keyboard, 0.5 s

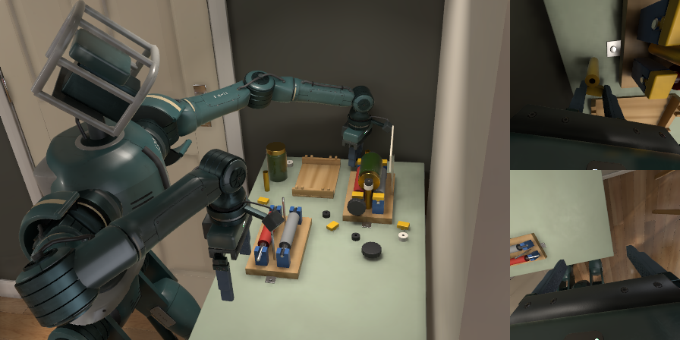R -96 686 762, 0 100 -1, -23 -1 -97, 110. L 220 924 1485, -9 99 5, -54 0 -84, 29. Base. Camera 957, -5 53 85, 100 9 0

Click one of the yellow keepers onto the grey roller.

L> a41 r34 s58 q21 x29
